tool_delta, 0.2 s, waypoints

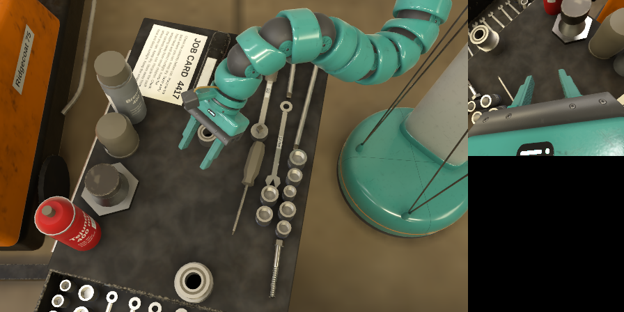R -78 760 321, -45 76 -46, -72 0 70, 50. Camera 846, 0 92 38, 100 0 0

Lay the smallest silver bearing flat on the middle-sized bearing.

R471518488500501499518
